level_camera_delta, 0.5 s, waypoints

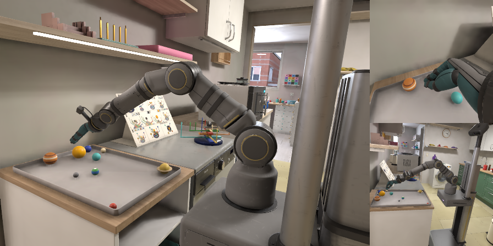R -419 246 837, -68 71 -19, -27 0 96, 0, tips 12 34 105, 18 40 105, 4 42 104. Base. Camera 348, 1 18 98, 100 -5 0

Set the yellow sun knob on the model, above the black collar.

R505524569506497479509t500496500i500510501m500508501
